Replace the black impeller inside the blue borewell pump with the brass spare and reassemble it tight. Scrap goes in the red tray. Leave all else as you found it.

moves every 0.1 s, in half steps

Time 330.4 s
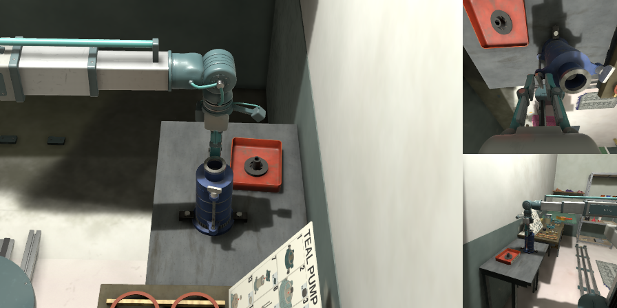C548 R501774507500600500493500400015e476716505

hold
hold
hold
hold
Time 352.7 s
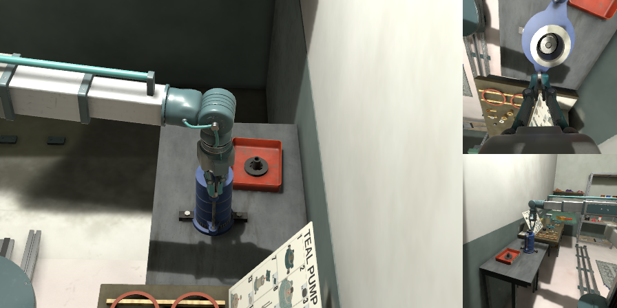C548 R501775477500600500597500523005e476717479

R501500503500540500500
hold
hold
hold
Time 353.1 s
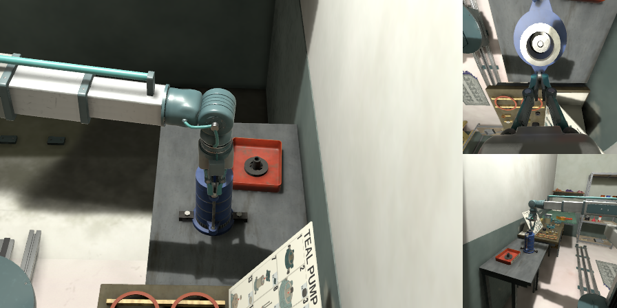C548 R501775477500600500600500506005e476717479

hold
R501500503500532500500
R501500503500560500500
R501500503500580500500
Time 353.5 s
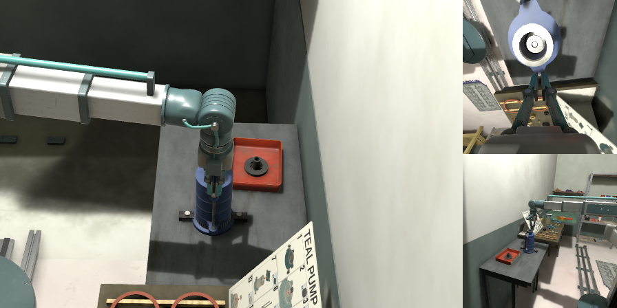C548 R501775477500600500599500486005e476717479

R502500504500580500500
R502500504500558500500
hold
hold
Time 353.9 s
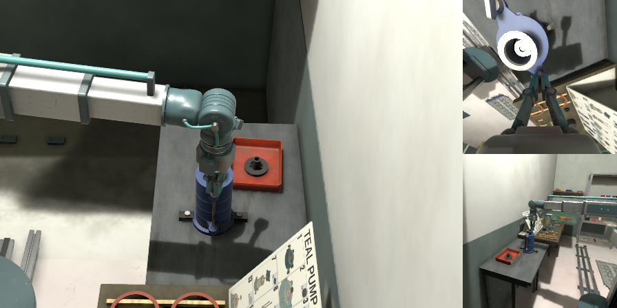C548 R501775477499600500590500457005e476717479

hold
hold
R503500502500526500500
R503500502500548500500
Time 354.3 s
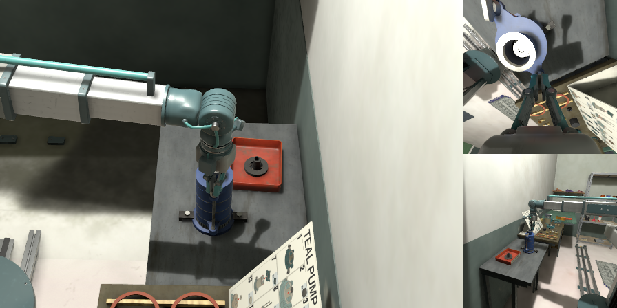C548 R501775477499600500589500454005e476717479

R503500502501562498500
R502500504501562498500
R503500502500546500500
hold
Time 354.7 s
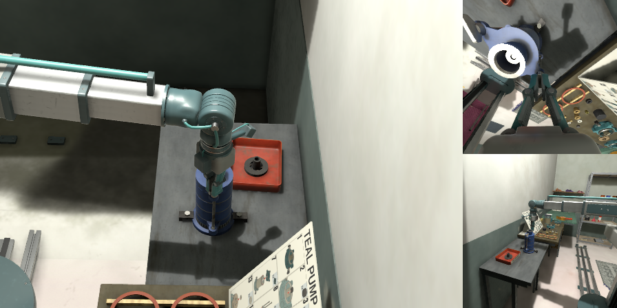C548 R501775477499600500570500429005e476717479

hold
hold
hold
R503500502500506500520
hold
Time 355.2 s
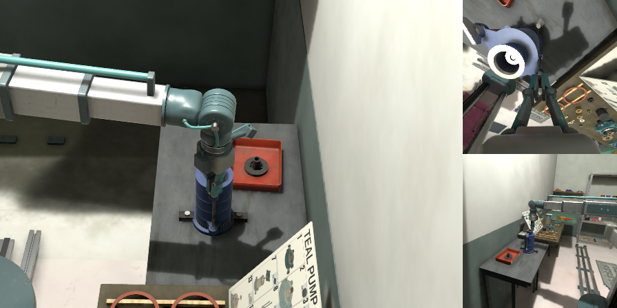C548 R501775477499600500568501426005e476717479

hold
hold
hold
hold
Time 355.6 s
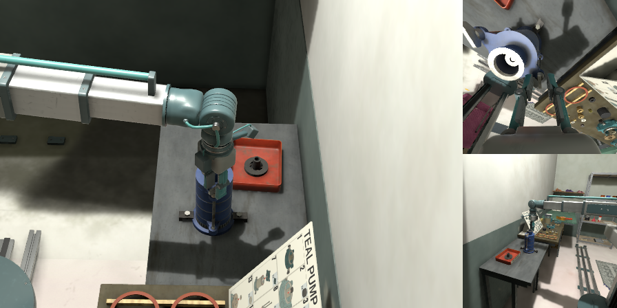C548 R501775477499600500566500425026e477717479

R500494500
R500486500
R500468500
R500448500
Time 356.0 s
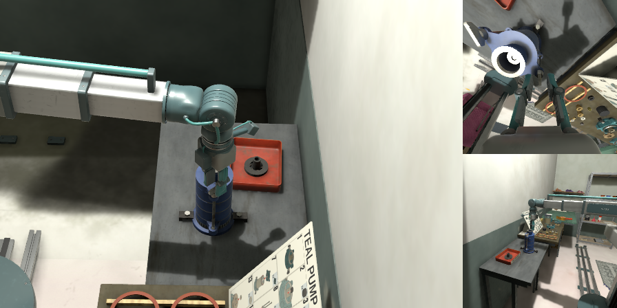C548 R501771477499600500566500425026e477715479

R500426500
R500406500
R500400500500500500540
R500406500500500500540
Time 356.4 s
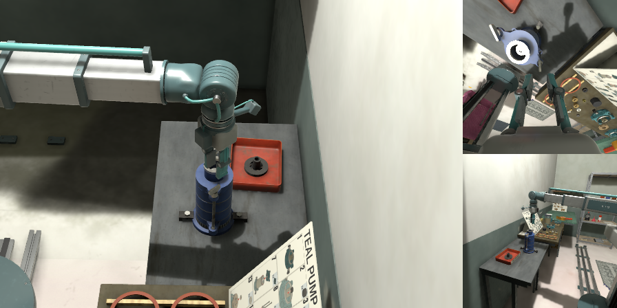C548 R501757477500600500566500425026e476702479

R500426500500500500540
R500450500500500500540
R500472500500500500540
R500486500500500500540
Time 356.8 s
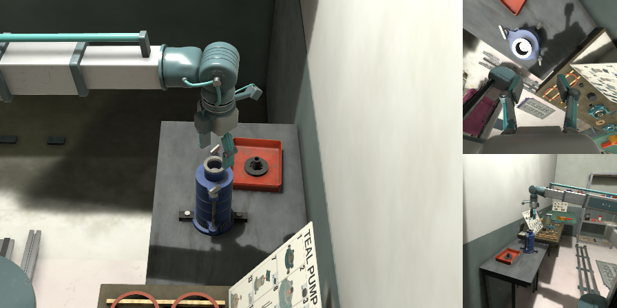C548 R501746477500600500566500425070e476693479

R500494500500500500533
hold
hold
hold
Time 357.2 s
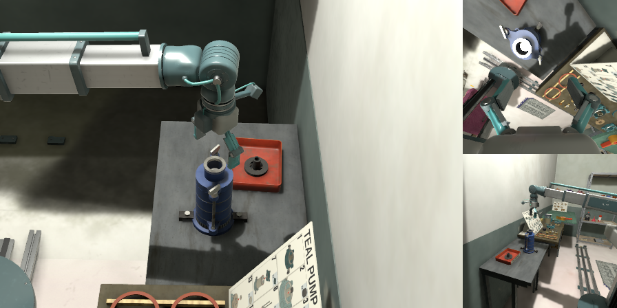C548 R501746477500600500566500425096e476692479

hold
hold
hold
hold
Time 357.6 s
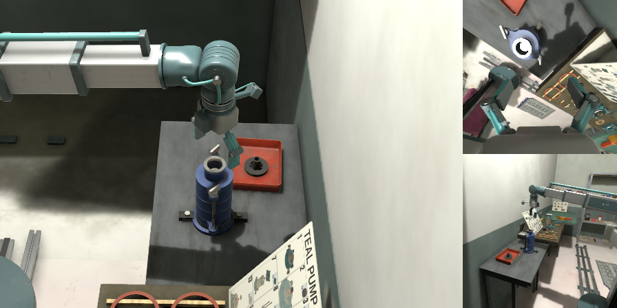C548 R501746477500600500566500425096e476692479

hold
hold
hold
hold
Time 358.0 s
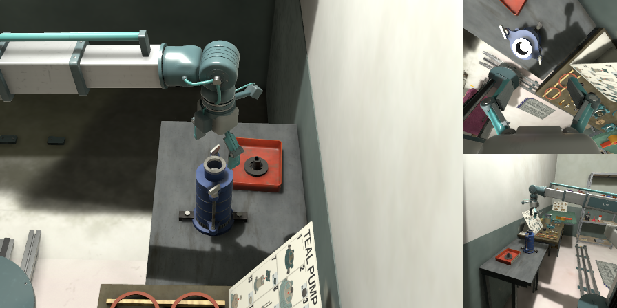C548 R501746477500600500566500425096e476692479

done
